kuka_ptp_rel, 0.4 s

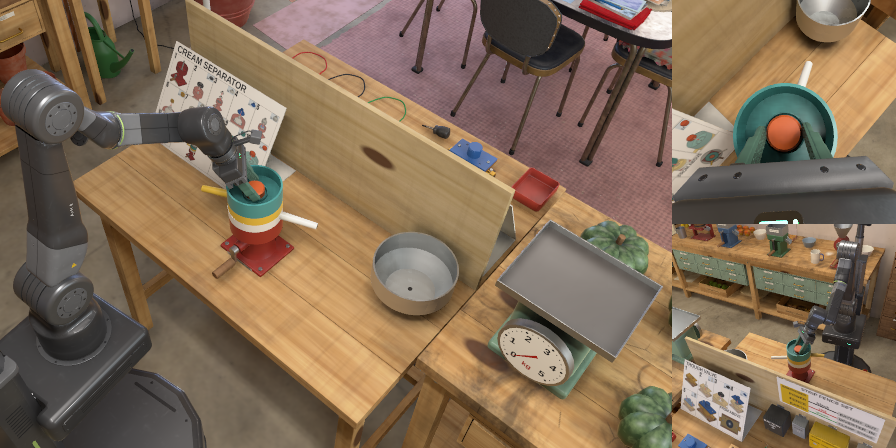R joints 4 21 101 -29 42 -115, 525 -165 237, 30 -35 -89, -77 -64 0, 52. Torso joints 423. Base. Camera -333 -876 1423, 56 31 -76, 55 -84 6

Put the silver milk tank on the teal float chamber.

PTP_REL {A1 0.04, A2 -0.38, A3 -0.40, A4 0.42, A5 0.66, A6 -0.60}
GRIP(59.9)
